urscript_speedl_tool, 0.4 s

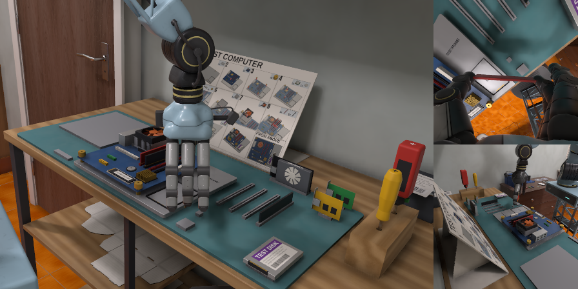R -28 421 798, 6 100 0, 4 0 -100, 124, tips 0 -77 176, 30 95 176, 0 70 178, -30 95 176. Base. Camera 514, 3 39 92, 100 -8 0

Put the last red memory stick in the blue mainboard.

speedl(in_tool([-0.021, -0.103, -0.007, 0.10, 0.12, -1.28]), a=5)
rq_move(73)
set_thumb([0.000, 0.000, 0.000])
set_index([0.000, 0.000, 0.000])
set_middle([0.000, 0.000, 0.000])
set_ring([0.000, 0.000, 0.000])
set_base([0.000, 0.000, 0.000])
